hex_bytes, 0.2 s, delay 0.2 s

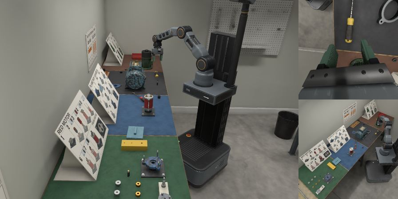R 102 680 2188, 5 98 -18, -95 -1 -32, 59. Base. Camera 840, 2 45 89, 100 -4 0

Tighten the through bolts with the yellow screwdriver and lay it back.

7DC7F68277F882E628602800800800
